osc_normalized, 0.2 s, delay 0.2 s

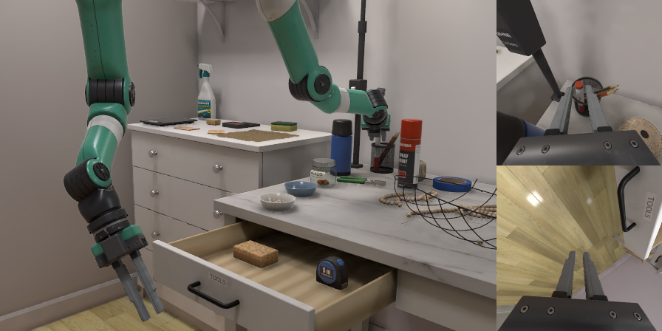R 202 -206 627, 52 19 -83, 45 76 46, 15. L -96 741 797, -48 72 -50, 83 56 0, 25. Base. Camera 914 -551 1030, -78 60 -20, 61 79 0

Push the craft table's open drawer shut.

[-0.006, 0.134, -0.040, -0.041, -0.047, 0.220, 0.80, 0.088, -0.118, 0.178, 0.042, 0.027, -0.097, -0.15, 0.000, 0.000, 0.000]
